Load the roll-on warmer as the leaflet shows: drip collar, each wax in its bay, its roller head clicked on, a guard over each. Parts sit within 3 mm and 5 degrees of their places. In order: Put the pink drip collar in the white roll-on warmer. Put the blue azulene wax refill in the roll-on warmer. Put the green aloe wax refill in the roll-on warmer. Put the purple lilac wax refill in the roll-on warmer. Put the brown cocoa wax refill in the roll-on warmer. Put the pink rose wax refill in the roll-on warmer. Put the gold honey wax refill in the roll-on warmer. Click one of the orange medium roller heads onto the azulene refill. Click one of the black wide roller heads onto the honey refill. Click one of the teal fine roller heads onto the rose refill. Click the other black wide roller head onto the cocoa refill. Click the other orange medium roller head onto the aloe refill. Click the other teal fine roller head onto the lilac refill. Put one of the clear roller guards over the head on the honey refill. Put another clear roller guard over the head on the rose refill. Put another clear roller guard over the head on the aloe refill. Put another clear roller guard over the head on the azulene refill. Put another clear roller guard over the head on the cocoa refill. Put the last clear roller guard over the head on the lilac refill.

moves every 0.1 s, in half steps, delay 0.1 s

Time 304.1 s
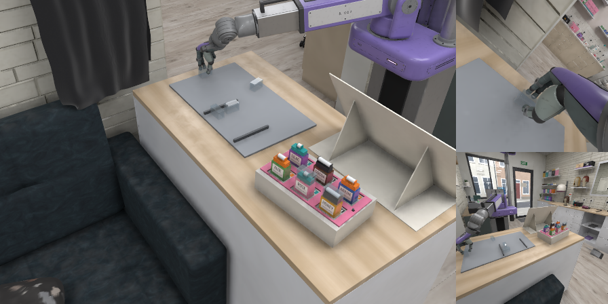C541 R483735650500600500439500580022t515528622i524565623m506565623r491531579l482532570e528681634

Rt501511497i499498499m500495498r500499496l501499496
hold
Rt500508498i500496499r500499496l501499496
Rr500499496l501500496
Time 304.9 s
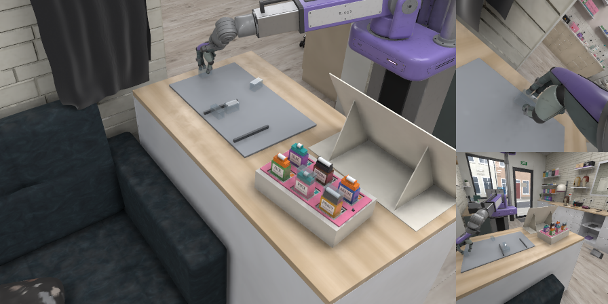C541 R483735650500600500439500580020t515530622i524566623m507565623r492529570l483531561e528681634

R503474492500498500500r500499496l500500499
R512464471500490500500
R524464442500480502500
R534468415500474504500
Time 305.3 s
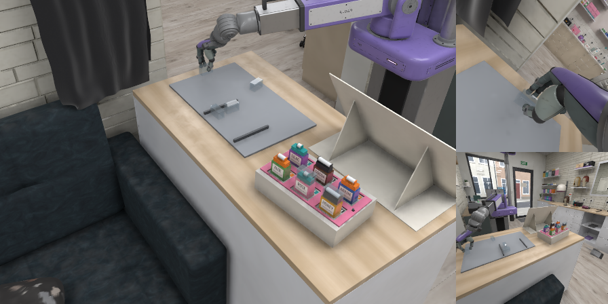C541 R485730646500600500436500577020t515530622i524566623m507565623r492528568l483531559e529678632

R539472401500468504500
R541474395498466504500
R541476395498466504500
R541476397498466504500
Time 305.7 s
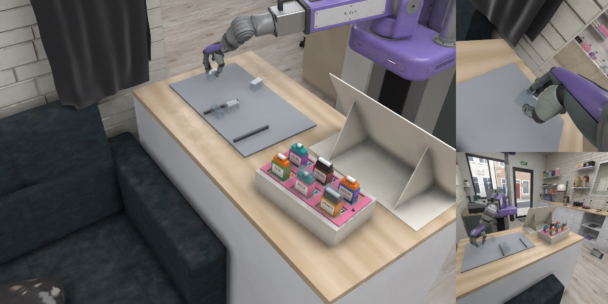C541 R493724623497600500419497559020t515530622i524566623m507565623r492528568l483531559e543673618

R541476397498466504500
R541476395496466504500
R541476397496466504500
R541478397496466504500
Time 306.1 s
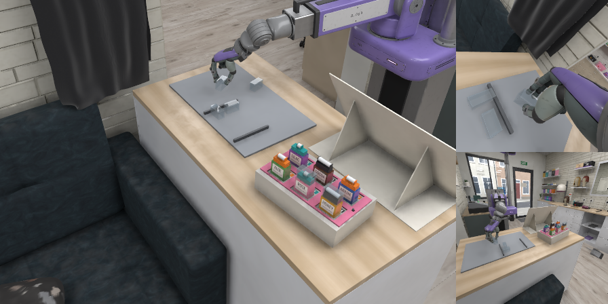C541 R500720604494600498409495540020t515530622i524566623m507565623r492528568l483531559e552670609

R539476397496466504500
R539476397496466502500
R539476397496466502500
R539476397496466502500
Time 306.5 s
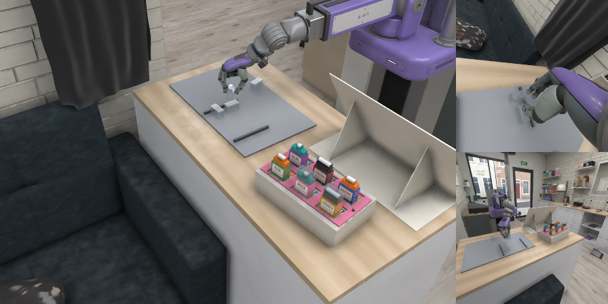C541 R510715580492600495401493515020t515530622i524566623m507565623r492528568l483531559e563666596

R539476399494466502500
R539476397494466502500
R539476397494466502500
R539476397494466502500
